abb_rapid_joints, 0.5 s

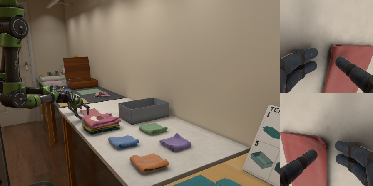R joints -38 -13 99 -58 -41 -113, 474 -44 33, 45 -1 -89, -89 -1 -45, 27, tips 0 -23 145, 12 21 147, -12 22 147. L joints -14 -21 105 -38 -23 -137, 476 167 32, 44 0 -90, 90 5 44, 27, tips 0 22 145, 12 -21 146, -12 -22 147. Torso joints 694. Base. Camera 57 -1664 538, 47 86 -21, 88 -48 -3
T_ROB_R: MoveAbsJ [-37.5,-13.1,99.3,-57.9,-41.0,-113.4], vmax, fine, tool0;
T_ROB_R: g_MoveTo 27.1;
T_ROB_R: Set_thumb [0.0,-22.7,145.2];
T_ROB_R: Set_index [11.5,21.5,146.5];
T_ROB_R: Set_middle [-11.5,21.6,146.6];
T_ROB_L: MoveAbsJ [-13.6,-20.7,105.2,-37.6,-23.4,-137.1], vmax, fine, tool0;
T_ROB_L: g_MoveTo 26.8;
T_ROB_L: Set_thumb [0.0,22.5,145.3];
T_ROB_L: Set_index [11.5,-21.2,146.4];
T_ROB_L: Set_middle [-11.5,-21.6,146.7];
Set_torso [693.6];
Set_base [0.0,0.0,0.0];

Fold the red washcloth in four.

T_ROB_R: MoveAbsJ [-37.5,-13.8,105.9,-46.2,-47.3,-125.2], vmax, fine, tool0;
T_ROB_R: g_MoveTo 33.8;
T_ROB_R: Set_thumb [0.0,-27.0,145.2];
T_ROB_R: Set_index [11.5,25.7,146.5];
T_ROB_R: Set_middle [-11.5,25.8,146.6];
T_ROB_L: MoveAbsJ [-13.5,-21.4,111.7,-25.1,-32.8,-149.6], vmax, fine, tool0;
T_ROB_L: g_MoveTo 34.6;
T_ROB_L: Set_thumb [0.0,27.5,145.4];
T_ROB_L: Set_index [11.5,-26.3,146.4];
T_ROB_L: Set_middle [-11.5,-25.9,146.7];
Set_base [0.0,-0.1,0.0];
